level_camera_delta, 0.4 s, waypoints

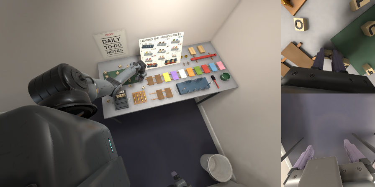R 219 782 -265, 0 100 0, 41 0 -91, 94. L 5 944 531, 1 100 0, -80 0 60, 25. Base. Head 66 69. Camera 1768, 0 93 36, 100 0 0

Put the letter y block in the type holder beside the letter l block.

L500481499500500500489 B500500500
